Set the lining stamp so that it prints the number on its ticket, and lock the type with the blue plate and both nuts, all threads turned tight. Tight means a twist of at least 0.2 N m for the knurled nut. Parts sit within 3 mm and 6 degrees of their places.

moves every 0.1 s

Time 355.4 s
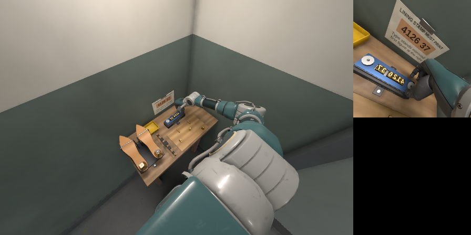C555 R504680388500600500432500574021t515520625i515569625m506543574r490540566l479539559e572597316 E458555

R517499484
R516499494t498500500
R512499502
R511500506i499497500
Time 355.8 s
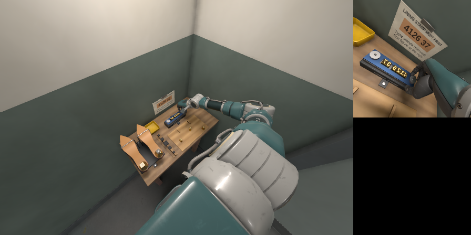C555 R509680385499600500432500574018t517526624i516574626m506543574r490540566l479539559e577594315 E458555

R513500505i499494499
R514500503t499499500i499492499
R504500510i500491499
R487500522i500491499
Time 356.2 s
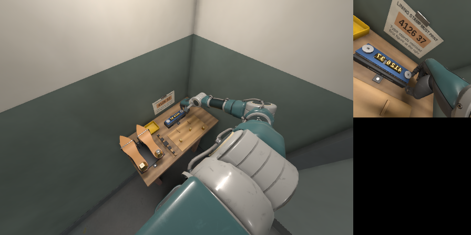C555 R513680389500600500433500574017t515525624i515570626m506543574r490540566l479539559e577593315 E458555

R478499518i500497499
R482499502i500501500
R491499490i500502500
R492498487
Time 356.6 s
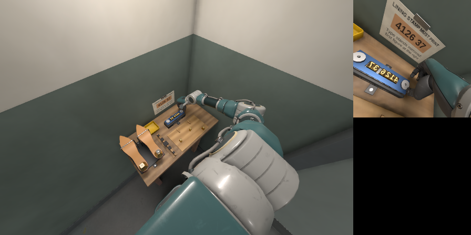C555 R507680393500600500432500574018t510522624i515568625m506543574r490540566l479539559e571597317 E458555

R490499488t506502500i500501500
R487499488t508504500
R495499484t510507500e506496498
R507499479t509510499
